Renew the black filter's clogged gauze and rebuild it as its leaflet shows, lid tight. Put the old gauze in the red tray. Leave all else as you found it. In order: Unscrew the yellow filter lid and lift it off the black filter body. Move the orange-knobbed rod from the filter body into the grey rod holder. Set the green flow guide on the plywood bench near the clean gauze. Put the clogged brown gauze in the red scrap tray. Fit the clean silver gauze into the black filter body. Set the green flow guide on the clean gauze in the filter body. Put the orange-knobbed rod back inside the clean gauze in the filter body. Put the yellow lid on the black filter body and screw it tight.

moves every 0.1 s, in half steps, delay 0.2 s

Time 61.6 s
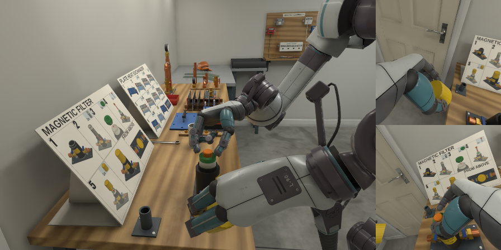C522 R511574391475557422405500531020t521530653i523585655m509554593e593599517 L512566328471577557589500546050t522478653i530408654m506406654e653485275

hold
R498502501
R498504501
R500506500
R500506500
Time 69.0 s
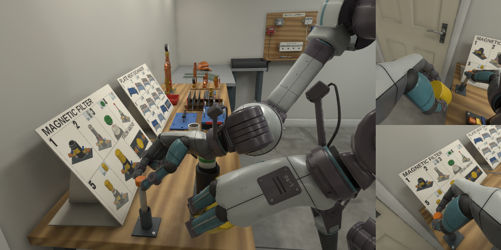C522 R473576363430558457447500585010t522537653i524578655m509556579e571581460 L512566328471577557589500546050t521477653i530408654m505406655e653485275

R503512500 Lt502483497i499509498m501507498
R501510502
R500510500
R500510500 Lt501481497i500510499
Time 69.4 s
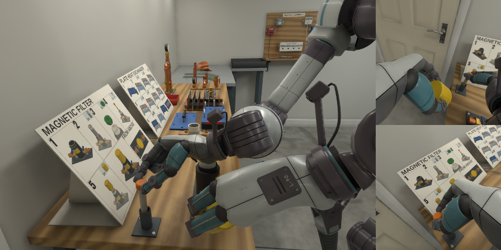C522 R473579363430558457447500585010t522537653i524578655m509556579e572582460 L512566328471577557589500546050t521478653i530408654m505406654e653485275

R502510499e498498504 Lt501480496i500511498m501508498
R500510500
R500508500
R500512500
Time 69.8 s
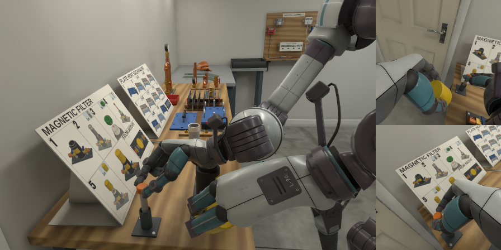C522 R473581363430558457448500585010t522537653i524578655m509556579e573583461 L512566328471577557589500546050t522477653i530408654m506406654e653485275

R500512500 Lt501481497
R500510500
R501512502
R500510500
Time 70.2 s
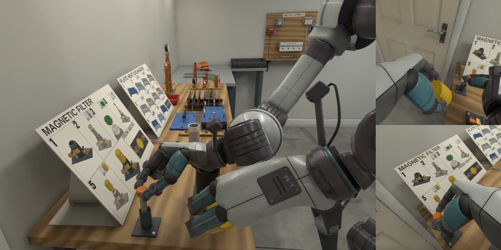C522 R473583363430558457447500585010t522537653i524578655m509556579e573583461 L512566328471577557589500546050t522477653i530408654m506406654e653485275

R500512500
Rt502507498i500494499
hold
hold
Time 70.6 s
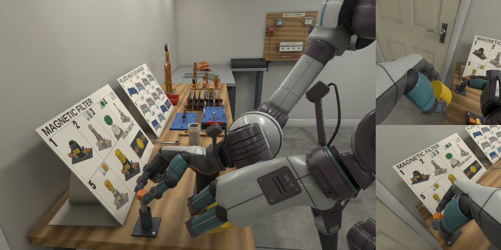C522 R473586363430558457448500585010t522537653i524578655m509556579e574583461 L512566328471577557589500546050t521477653i530408654m506406654e653485275

hold
R501500502500498500500t501504499i500495499
Rt500501500i500499500
R500500500500498500500t500499500i500501500
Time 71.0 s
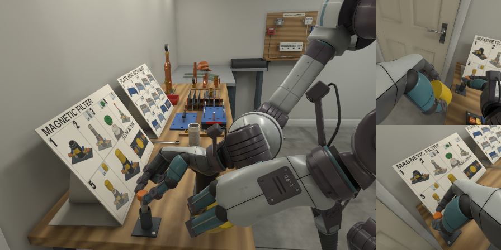C522 R473586363431558457447500585010t522537653i523579655m509556579e574584461 L512566328471577557589500546050t521477653i530408654m506406654e653485275

R500500500
Rt500499500i500501500
Ri500501500
Rt500496500i499504500
R500498500t500493500i499507500m500499505
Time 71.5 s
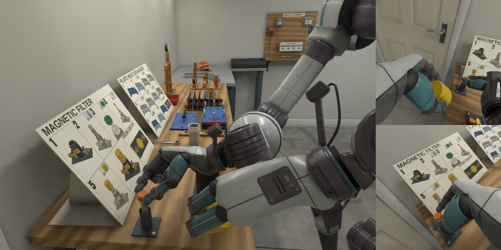C522 R473586363431558456446500584012t522536653i523581655m509556579e574584462 L512566328471577557589500546050t521477653i530408654m506406654e653485275

R501490502t500490500i499509499m500500507
R505478504500498500500t500489500i499510499m500500507
R519468516502492499500t500490500i499509499m500500507e493504528
R534462529503482498500m500499506e494512555
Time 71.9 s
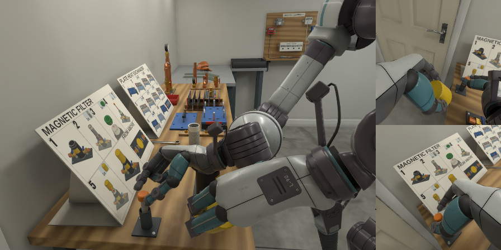C522 R473585363431558456446500584024t521528653i522589655m509555585e574584462 L512566328471577557589500546050t521477653i530408654m506406654e653485275

R554460549505470494500i500503500m499499505e497522590
R571460562507460492500e502524616
R580466570507454492500e503520630
R583474570507452492500m500500501e505512636
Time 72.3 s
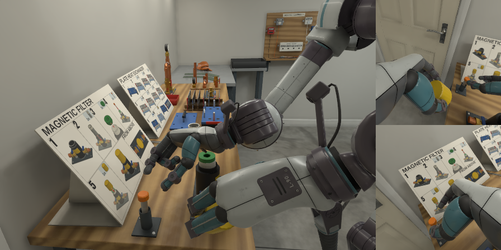C522 R484576371443561446431499572035t521520653i521596654m508554592e573587479 L512566328471577557589500546050t521477653i530408654m506406654e653485275

R584486569510452493500e506504638
R582494566508452494500e508494637
R570508557508458494500e511490622
R554516545506468495500e513488598
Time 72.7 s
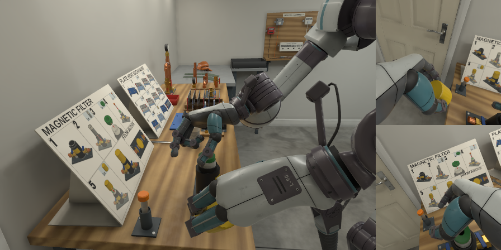C522 R500572383462566435413499550036t522519653i522597654m508554593e574589499 L512566328470577557589500546050t521477653i530408654m506406654e653485275

R532524526505480496500e514494562
R514528512502490499500e512500533
R504520502
hold
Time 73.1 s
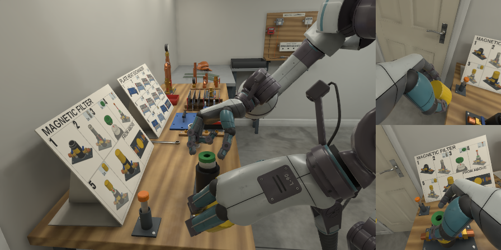C522 R511576391477569432405499532036t522519653i522597654m508554593e576587519 L512566328470577557589500546050t521477653i530408654m506406654e653485275

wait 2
Rt500502500i500499500
Rt500505500i500495500
Rt500509500i501492500
Rt500511500i501490500
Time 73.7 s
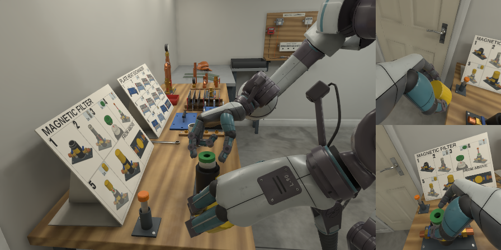C522 R511577391477569432405500531036t521520653i522597654m508554593e577588521 L512566328471577557589500546050t521477653i530408654m506406654e653485275

Rt500501500i500499500
Rt500504499i500496499m500500498
Rt501507498i501492498m500499496 Lt502482497i499510499m501507498
Rt501509499i501491499
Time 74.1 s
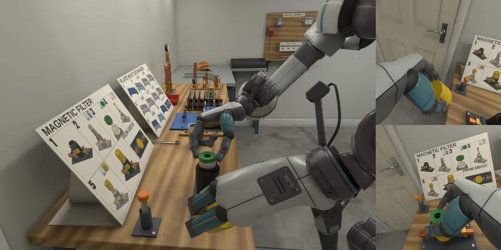C522 R511577391477569432405500531025t521527653i522590654m508554592e577588521 L512566328471577557589500546050t521477653i530408654m506406654e653485275

Rt500508499m500500496
R500492500i501492499m500500496
R500484503t500509498i501491498m500500496
R502476516500502500500m500500496
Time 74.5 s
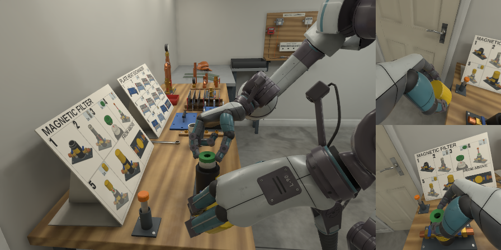C522 R511577391477569432405500531022t522529653i522588654m508554588e577588521 L512566328471577557589500546050t522477653i530408655m506406654e653485275

R504476535500504500500
R505482566500510500500i501491499m500500496e510492547 Lt501483497i499509498
R506496591500514500500e524492569
R506520601500516500500t501509499m500501497e541496582 Lt501484497
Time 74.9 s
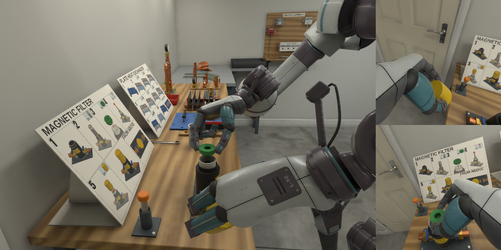C522 R511573396476569432406500533022t521529653i522588654m508554583e577587522 L512566328471577557589500546050t522477653i530408655m506406654e653485275

R508544597499514498500e555500584 Lt501483497
R506568585500512497500e563502580 Lt501482497i499510499
R506582575502512499500m500501499e567502572 Lt502481496i499511498
R505588566501512502500e565502564
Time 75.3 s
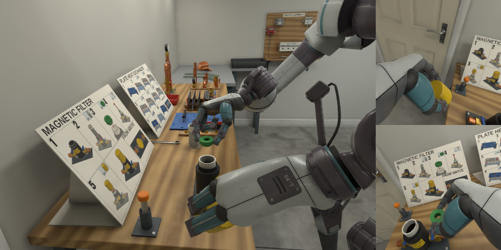C522 R512578416469569435410500543022t521529653i522588655m508555580e585586538 L512566328471577557589500546050t522478653i530408654m506406654e653485275

R506586561500510500500e562500556 Lt501481497
R502578546500508500500e549502538
R502566529e537504522
R501552512e524506509
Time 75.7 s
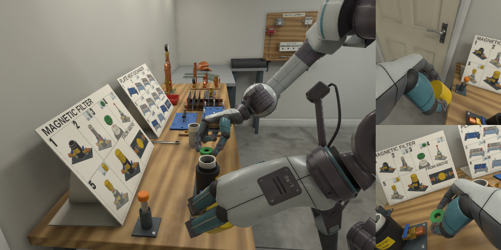C522 R513596430465570437413500549023t521529653i522588655m508556579e598586552 L512566328471577557589500546050t522477653i530408655m506406654e653485275

R500534503e514506502
R500516500e504504499
R502506499e502502499
hold
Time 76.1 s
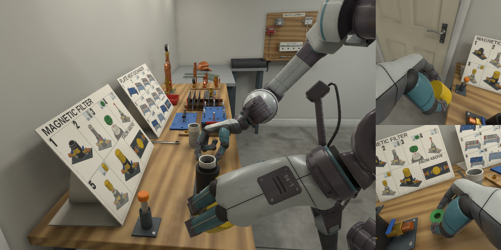C522 R513605432464569438414500550023t521529653i522588655m508556579e604587555 L512566328471577557589500546050t522478653i530408654m506406654e653485275

hold
hold
R500504500
R500506500
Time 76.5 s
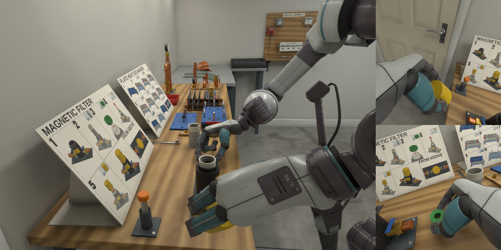C522 R513606432464570438414500550023t521529653i522588655m508556579e604587555 L512566328471577557589500546050t521478653i530408654m506406654e653485275

R500510500
R500510500
R500510500
R500500500
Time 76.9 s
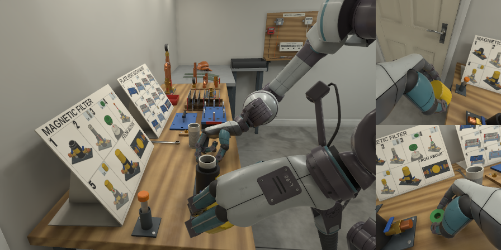C522 R513607432464569438414500550023t522529653i522588655m508556579e604587555 L512566328471577557589500546050t521478653i530408654m506406654e653485275

hold
hold
hold
hold
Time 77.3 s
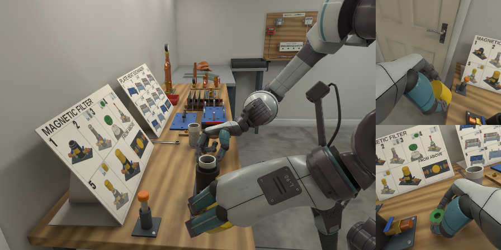C522 R513607432464569438414500550023t522529653i522588655m508556579e605588555 L512566328471577557589500546050t521478653i530408654m506406654e653485275

R500500500
Rt500505499i500495499
Rt500501500i500499500
Rt500499500i500501500
hold
Rt500499500i500501500
Rt500499500i500501500
Rt500495500i499505500
Rt500490500i499508500m500499506
Rt500490500i500506500m500498509
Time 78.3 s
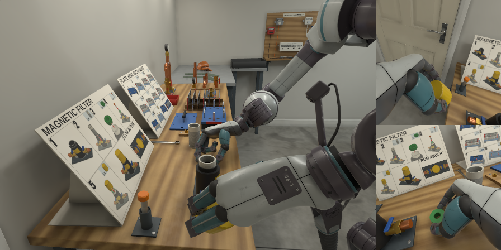C522 R513607432464570438414500550026t522526653i522590655m508556579e605588555 L512566328471577557589500546050t521478653i530408654m506406654e653485275

Rt500495500i500503500m500498509
Rt500500499m500500507
Rt500502500m500501505
R500494500
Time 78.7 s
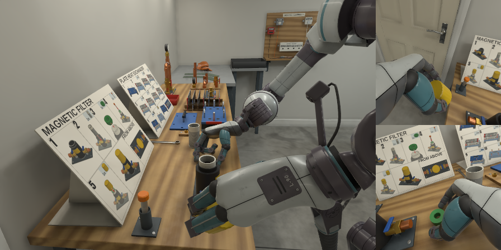C522 R513607432464570438414500550037t522517653i522597655m508553588e605588555 L512566328471577557589500546050t521478653i530408654m506406654e653485275

R500482500
R500462493m500500501
R498442481498498501500e473496488
R497422462497494502500e459496476
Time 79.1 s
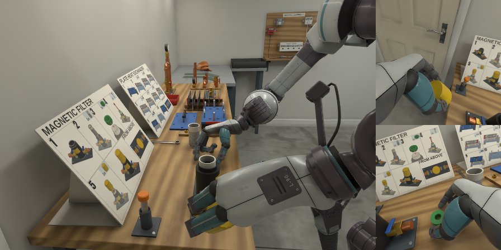C522 R513603432464569438414500550036t522519653i521597655m508554592e604588554 L512566328471577557589500546050t521478653i530408654m506406654e653485275

R496408445494490502500e448498461
R496402431492490503500e442502446
R495402426492488503500e440500437
R493420418492486503500e445502434
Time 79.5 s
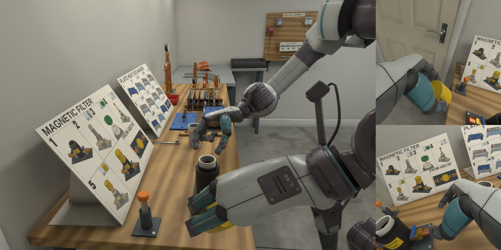C522 R513588423466567434411500546036t522519653i521597655m508554593e597587550 L512566328471577557589500546050t521478653i530408654m506406654e653485275

R493452408491484504500e457508430
R494488399489484506500e474516432
R495516404489486506500e490518440
R495530424491488504500
